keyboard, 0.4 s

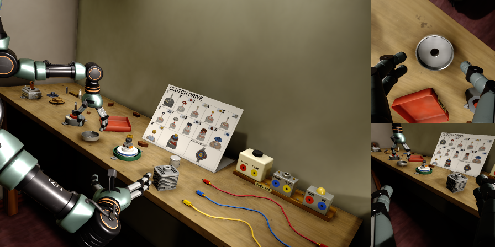R -100 462 771, 2 7 100, 99 -14 -1, 126, tips 0 -75 146, 12 74 147, -12 74 147. L -320 532 1292, 4 100 2, -98 4 19, 85, tips 0 53 146, 12 -49 146, -12 -50 147. Base. Camera 599, 6 33 94, 99 -17 0

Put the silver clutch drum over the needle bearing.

L> f11 w1 k1 j2 x3 thumb 0 -6 0 index 0 0 1 middle 0 1 0
